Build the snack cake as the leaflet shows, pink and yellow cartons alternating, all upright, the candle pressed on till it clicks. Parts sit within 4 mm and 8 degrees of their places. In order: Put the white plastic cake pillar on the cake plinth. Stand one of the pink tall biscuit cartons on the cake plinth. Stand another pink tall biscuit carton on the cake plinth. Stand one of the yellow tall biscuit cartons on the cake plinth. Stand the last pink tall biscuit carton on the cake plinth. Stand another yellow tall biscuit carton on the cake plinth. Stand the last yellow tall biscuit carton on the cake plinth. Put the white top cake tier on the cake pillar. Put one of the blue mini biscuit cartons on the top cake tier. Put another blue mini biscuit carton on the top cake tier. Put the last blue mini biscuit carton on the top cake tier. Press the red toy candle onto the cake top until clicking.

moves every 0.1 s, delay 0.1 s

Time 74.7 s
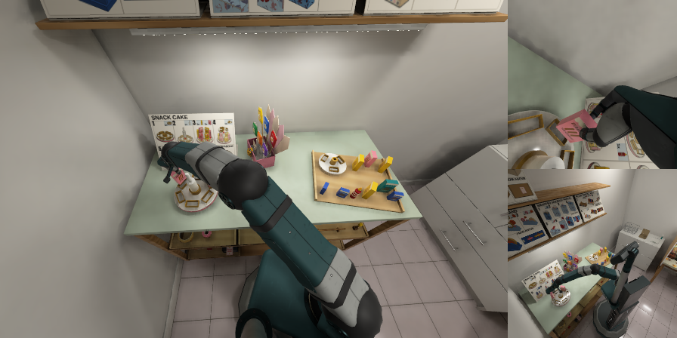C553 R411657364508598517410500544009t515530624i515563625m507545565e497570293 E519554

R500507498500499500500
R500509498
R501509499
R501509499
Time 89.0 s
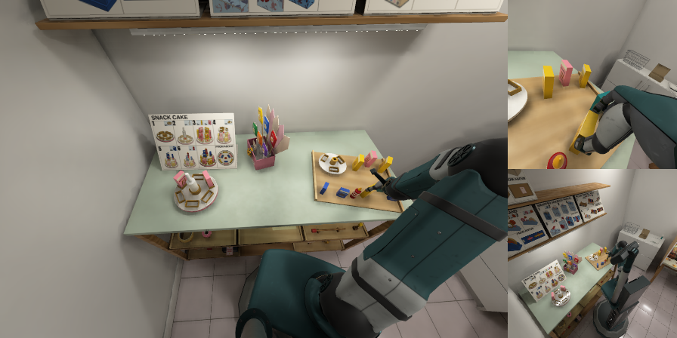C553 R642670350487594530592500538033t515513625i515577626m507544572e590548285 E519554

R500489500t501508499i501493499
R499476500m500500497
R497462502500499500500i500493499m500500497
R494452505m500500497
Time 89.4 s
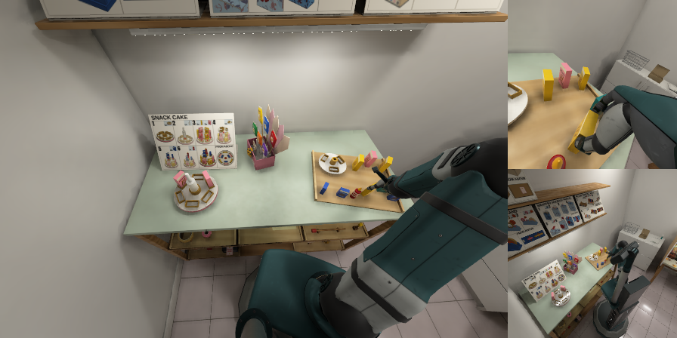C553 R642664350487594530592500538031t515514624i515577625m507544568e585544280 E519554

R493448507500498500500m500500497
R492447507500498500500
R492448507500498500500
R491448507500498500500
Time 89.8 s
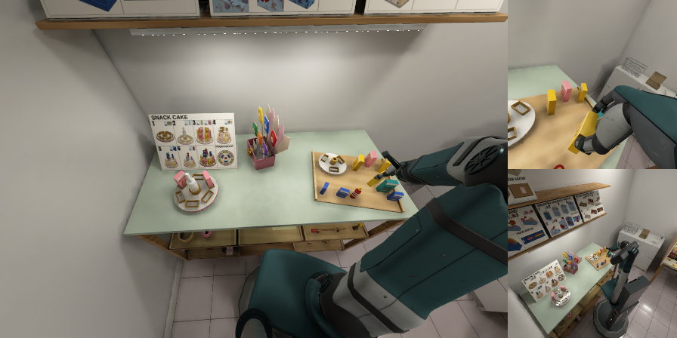C553 R639641353487594530591500541031t515514624i515577625m507544565e574536271 E519554

R491448507500497500500
R491448508
R490449509500497500500
R488449510500497500500
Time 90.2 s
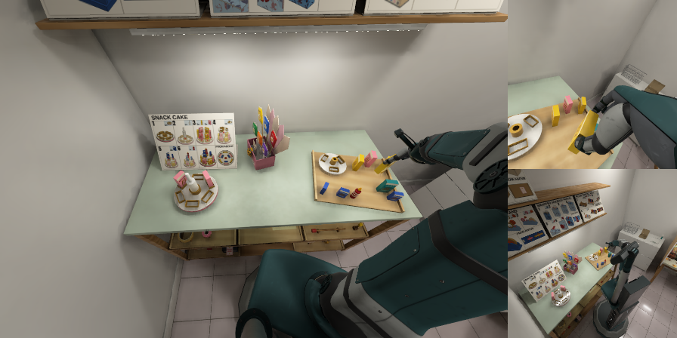C553 R635619356486594530590499544031t515514624i515577625m507544565e566532263 E519554

R483451512500496500500
R478454515500495500500
R473458518500493500500
R469462520500492501500
